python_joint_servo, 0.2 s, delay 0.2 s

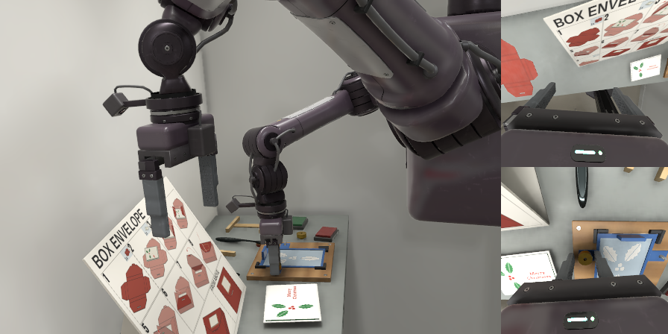R joints 78 39 -98 95 -75 -11 125, 464 -171 29, 0 0 -100, 34 -94 0, 38. L joints 154 55 -134 124 -84 34 147, 383 269 311, -1 0 -100, 0 -100 0, 110. Torso joints 791. Base. Camera 24 788 511, 44 -87 -23, -90 -43 -8
right.servo_j([1.365, 0.688, -1.714, 1.660, -1.313, -0.186, 2.188])
right.gripper.move(0.038)
left.servo_j([2.693, 0.969, -2.341, 2.165, -1.458, 0.588, 2.567])
left.gripper.move(0.110)
torso.move(0.791)
base.move(0.000, 0.000, 0.000)

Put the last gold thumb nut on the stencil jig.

right.servo_j([1.445, 0.697, -1.774, 1.701, -1.298, -0.142, 2.227])
right.gripper.move(0.044)
left.servo_j([2.694, 0.968, -2.340, 2.164, -1.460, 0.589, 2.566])
